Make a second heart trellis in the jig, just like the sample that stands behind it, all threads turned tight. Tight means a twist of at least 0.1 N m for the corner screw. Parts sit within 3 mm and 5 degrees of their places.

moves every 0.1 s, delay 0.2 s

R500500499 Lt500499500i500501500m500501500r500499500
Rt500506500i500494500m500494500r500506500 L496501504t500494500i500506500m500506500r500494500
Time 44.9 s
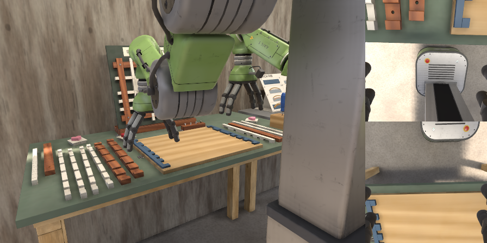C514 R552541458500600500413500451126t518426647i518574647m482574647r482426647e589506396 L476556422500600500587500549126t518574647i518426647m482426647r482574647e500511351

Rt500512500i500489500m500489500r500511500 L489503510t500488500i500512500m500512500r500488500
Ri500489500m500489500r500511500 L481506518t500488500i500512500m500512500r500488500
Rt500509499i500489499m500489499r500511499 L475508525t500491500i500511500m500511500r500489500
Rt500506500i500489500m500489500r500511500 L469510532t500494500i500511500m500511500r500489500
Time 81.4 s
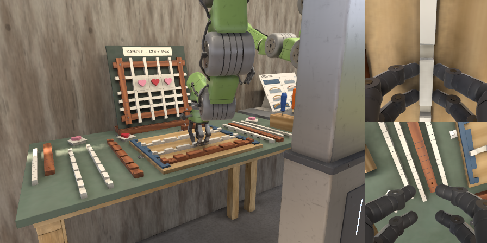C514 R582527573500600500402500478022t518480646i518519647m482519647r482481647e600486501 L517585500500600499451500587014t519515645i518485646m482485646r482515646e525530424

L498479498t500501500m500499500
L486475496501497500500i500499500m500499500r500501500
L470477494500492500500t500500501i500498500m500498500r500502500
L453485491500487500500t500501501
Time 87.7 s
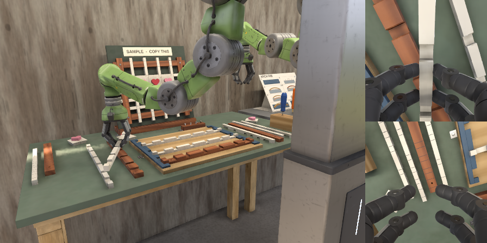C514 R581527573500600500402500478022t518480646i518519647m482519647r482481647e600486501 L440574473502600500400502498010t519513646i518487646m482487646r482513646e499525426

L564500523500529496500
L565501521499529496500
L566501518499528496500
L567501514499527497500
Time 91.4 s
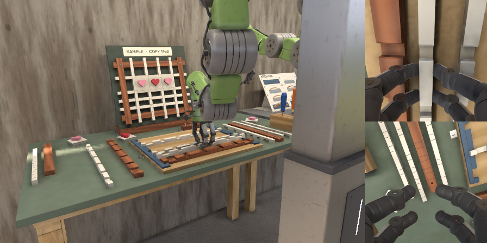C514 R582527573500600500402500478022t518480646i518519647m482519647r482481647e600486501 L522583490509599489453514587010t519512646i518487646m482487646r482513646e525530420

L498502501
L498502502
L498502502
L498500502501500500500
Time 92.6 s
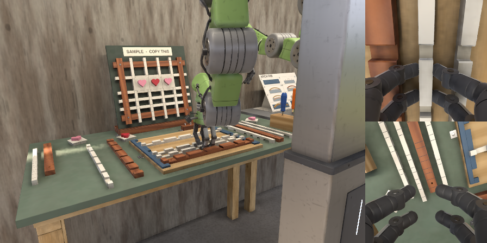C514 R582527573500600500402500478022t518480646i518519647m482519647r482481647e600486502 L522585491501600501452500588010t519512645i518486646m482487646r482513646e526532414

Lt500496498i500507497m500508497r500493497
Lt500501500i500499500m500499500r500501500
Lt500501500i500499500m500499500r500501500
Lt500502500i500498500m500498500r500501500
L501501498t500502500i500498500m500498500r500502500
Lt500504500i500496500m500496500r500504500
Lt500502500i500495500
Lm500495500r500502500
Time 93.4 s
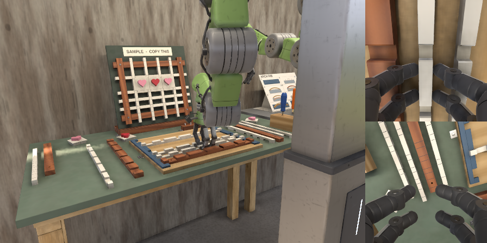C514 R582527573500600500402500478022t518480646i518519647m482519647r482481647e600486501 L522585491501600501453500588015t519516646i518484646m482485646r482516646e526532414

Li500495501
Li500495501m500495501
Li500494501m500495501
L501500497m500494501r500502500
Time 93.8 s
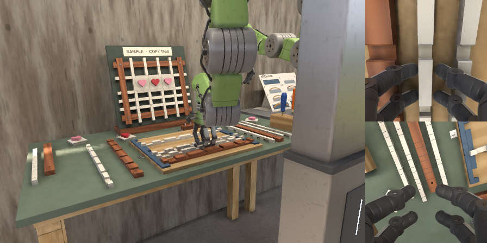C514 R582527573500600500402500478022t518480646i518519647m482519647r482481647e600486501 L522585491501600501453500588018t519517646i518483645m482484646r482517646e526532414

Li500494502
L501498497i500494502r500501500
L501489497m500495502
L498479498500499500500t500503500i500492501m500491501r500503500
L484475501500494500500t500509500i500491500m500491500r500508500
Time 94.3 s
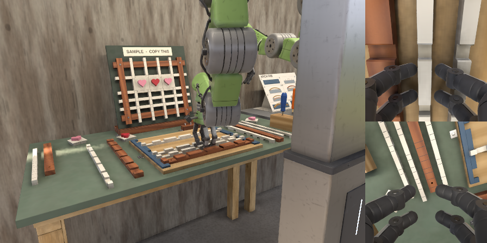C514 R582527573500600500402500478022t518480646i518519647m482519647r482481647e600486501 L522584491501600501453500588021t519517646i518480646m482481646r482519646e526532414

L468477504500488500500t500509501i500495500m500494500
L451485507500479500500i500498500m500498500
L441493509500472500500i500501500
L435498509499466500500t500501500r500502501
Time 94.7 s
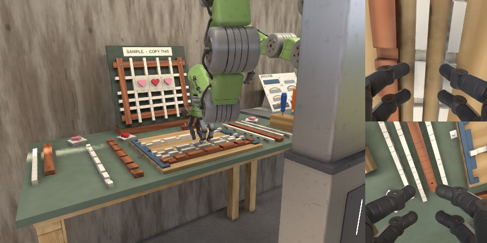C514 R582527573500600500402500478022t518480646i518519647m482519647r482481647e600486501 L514575492501600501443499582038t519525646i518472647m482472647r482525646e524529418

L434499508499463501500t500501500
L433499504500461501500r500501500
L433499500500460501500
L434499495500460501500
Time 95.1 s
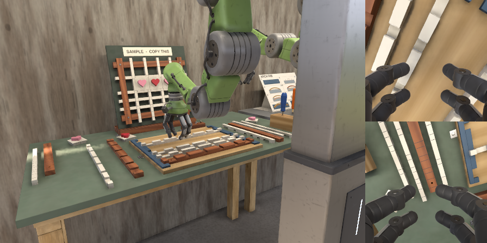C514 R582527573500600500402500478022t518480646i518519647m482519647r482481647e600486501 L491574495501600500414501551038t519527647i518472647m482472647r482528647e519528425

L434499490500460501500
L436500484500463501500
L439500480500466501500
L447503479500472501500
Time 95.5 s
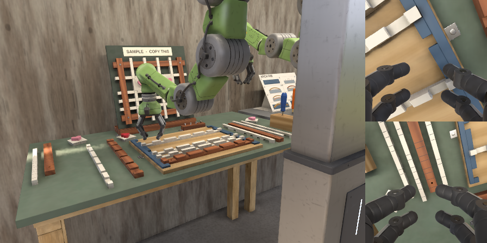C514 R582527573500600500402500478022t518480646i518519647m482519647r482481647e600486501 L460574493501600500400501491038t519527647i518473647m482472647r482527646e504526433

L456506481500479501500
L469511486500487501500
L481513491500493501500
L492509495
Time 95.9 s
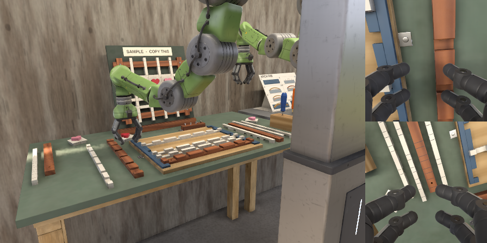C514 R581527573500600500402500478022t518480646i518519647m482519647r482481647e600486501 L441576487501600500409501458038t519527647i518473647m482472647r482528646e496524434

L498503498500499501500
hold
hold
hold
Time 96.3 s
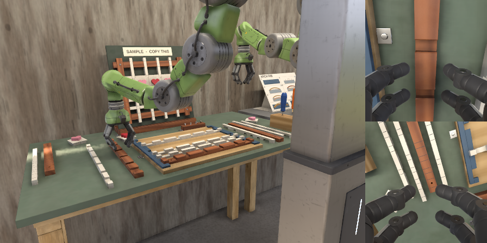C514 R581527573500600500402500478022t518480646i518519647m482519647r482481647e600486501 L435579484501600500412501452038t519527647i518473647m482472647r482528646e493524434

hold
L501499500
hold
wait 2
L501507499
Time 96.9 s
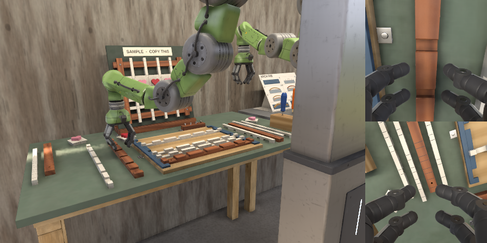C514 R581527573500600500402500478022t518480646i518519647m482519647r482481647e600486501 L435579485500600500412500452038t519527647i518473647m482472647r482528646e494524434

L502515498
L502518498
L501515499
L500511499500500501500
L501508499t500497500i500503500m500503500r500498500
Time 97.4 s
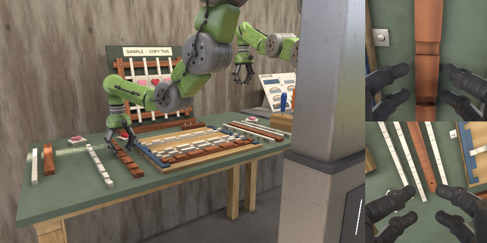C514 R581527573500600500402500478022t518480646i518519647m482519647r482481647e600486501 L436585484500600500412500452038t519527647i518473647m482472647r482528646e494525434

L501504499t500495500i500505500m500506500r500496500
Lt500495500i500505500
Lt500495500i500505500m500506500r500496500
Lt499500500i500504500r500496500
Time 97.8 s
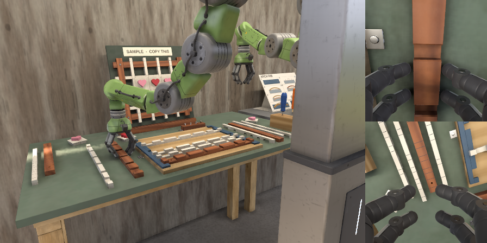C514 R581527573500600500402500478022t518480646i518519647m482519647r482481647e600486501 L436588484500600500412500452034t519525647i518475647m482474647r482526646e494525434

Lt500501500i500501500m500501500r500496501
Lt500491497i500512496m500513496r500489497
Lt500482494i500522491m500523491r500479492
Lt500479492i500528488m500529487r500473488
Lt500483493i500524490m500525489r500477490
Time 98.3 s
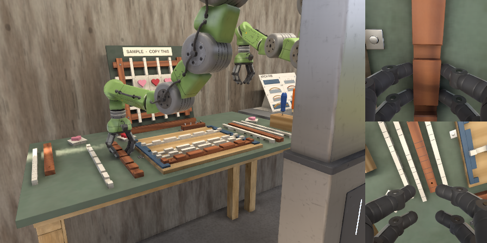C514 R581527573500600500402500478022t518480646i518519647m482519647r482481647e600486501 L436588484500600500412500452026t518521646i518479646m482479647r482522646e495525433

L500498499t500485494i500522491m500523490r500479491
L500495499i500521492m500522491r500481492
L501486499t500486495m500521492r500481493
L502478501
L507470506500503500500
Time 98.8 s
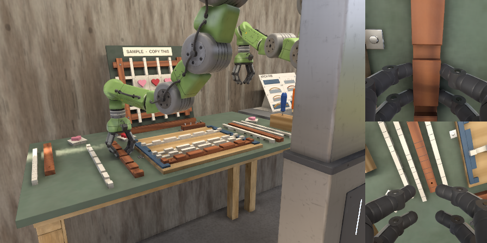C514 R581527573500600500402500478022t518480646i518519647m482519647r482481647e600486501 L436587484500600500412500452026t518521646i518479646m482479646r482522646e494525433

L514468514500507500500
L526475526500516500500
L537486536499524501500
L541494540499530501500
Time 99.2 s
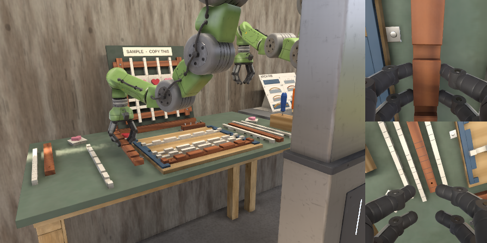C514 R581527573500600500402500478022t518480646i518519647m482519647r482481647e600486501 L439576488499600500409499458026t518521646i518479646m482479646r482522646e495524434

L539497540500532501500
L537499537501532501500
L536499535501532501500
L535499533501532501500
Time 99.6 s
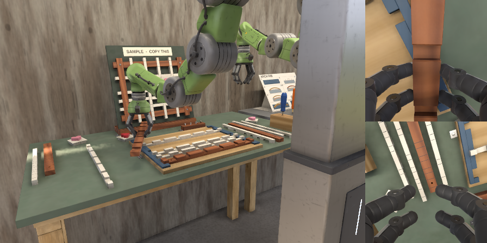C514 R582527573500600500402500478022t518480646i518519647m482519647r482481647e600486501 L455574505497600500400497500026t518521646i518479646m482479646r482522646e500522441

L535499534502533501500
L535499534502532501500
L536499536502532500500
L537499537502531500500
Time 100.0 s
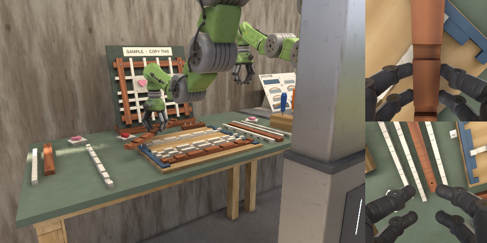C514 R582527573500600500402500478022t518480646i518519647m482519647r482481647e600486501 L471574521496600503413495549026t518521646i518479646m482479646r482522646e506520449

L537500537502530500500
L535501534502525500500
L530503529502520500500
L522507521502513500500
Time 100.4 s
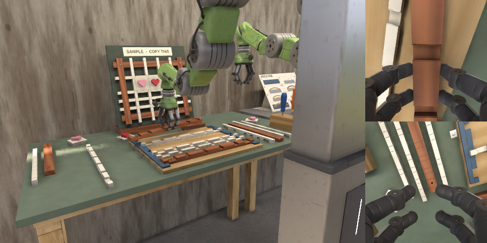C514 R582527573500600500402500478022t518480646i518519647m482519647r482481647e600486501 L486575537498600505441494580026t518521646i518479646m482479646r482522646e510515459

L514509514501507500500
L507506506
hold
hold
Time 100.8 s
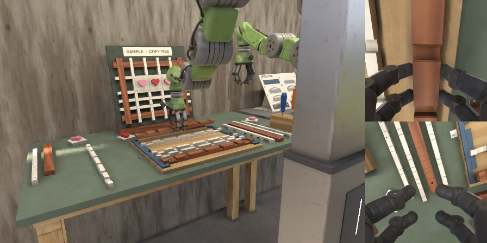C514 R582527573500600500402500478022t518480646i518519647m482519647r482481647e600486501 L493578544498600506452494587026t518521646i518479646m482479646r482522646e512512464

hold
hold
hold
L499499498
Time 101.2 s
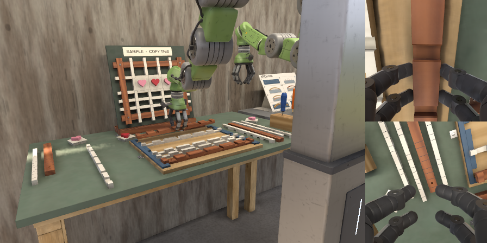C514 R582527573500600500402500478022t518480646i518519647m482519647r482481647e600486501 L493578544499600507451493587026t518521646i518479646m482479646r482522646e513512464

hold
L499499498
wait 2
L499503498501500501500
L499507498
L500508498
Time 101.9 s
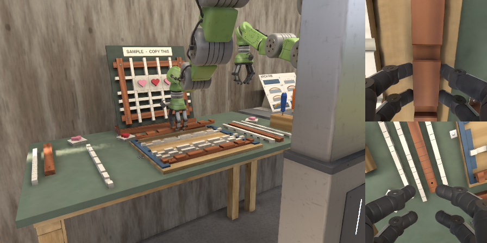C514 R582527573500600500402500478022t518480646i518519647m482519647r482481647e600486501 L493578544499600507451493587026t518521646i518479646m482479646r482522646e512512464

L500506498
L499504498
L499503498
L498501497
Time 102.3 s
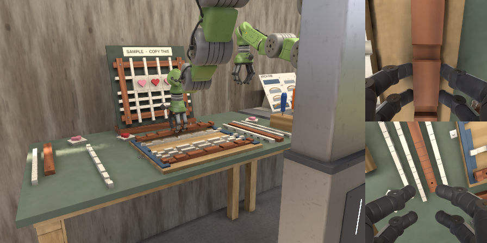C514 R582527573500600500402500478022t518480646i518519647m482519647r482481647e600486501 L493582543498600507451492587026t518521646i518479646m482479646r482522646e513513463

L497501496500501501500
L497501497
L498501498499500502500
L499501498
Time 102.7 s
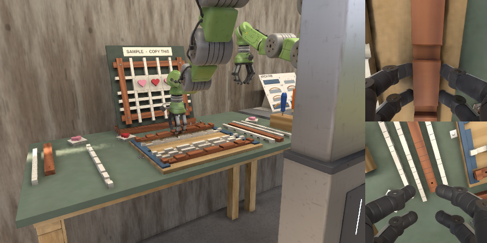C514 R582527573500600500402500478022t518480646i518519647m482519647r482481647e600486501 L492583543497600507452492587026t518521646i518479646m482479646r482522646e513513463

L500501498
L501501497
L501501495
L502501494
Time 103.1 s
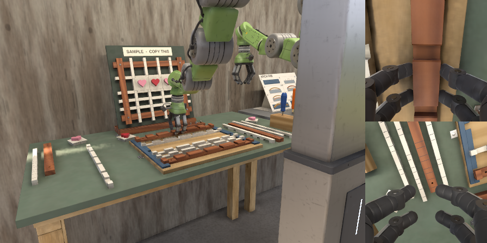C514 R582527573500600500402500478022t518480646i518519647m482519647r482481647e600486501 L492583543496600507452492587026t518521646i518479646m482479646r482522646e513513464

L502502494
L501503497498500499500
L500504498495500497500
L499504499495500497500
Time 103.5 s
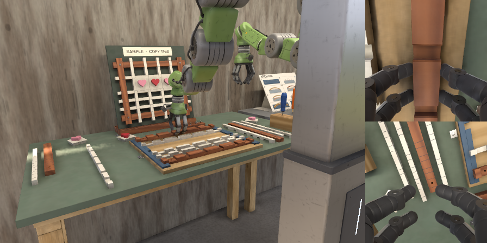C514 R582527573500600500402500478022t518480646i518519647m482519647r482481647e600486501 L493584542495600507452492587026t518522646i518479646m482480646r482522646e513513463

L499503500497500498500t500484494m500521492
L500501499498500499500
hold
hold
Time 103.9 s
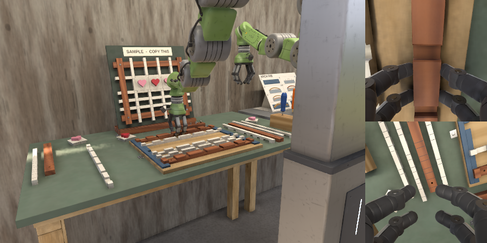C514 R582527573500600500402500478022t518480646i518519647m482519647r482481647e600486501 L493585543499600501452498588026t518521646i518479646m482480646r482522646e511508468

Lt500488496i500516494m500516494r500485495
Lt500496499i500506499m500506499r500495499
Lt500501500i500499500m500499500r500501500
Lt500502500i500499500m500499500r500501500
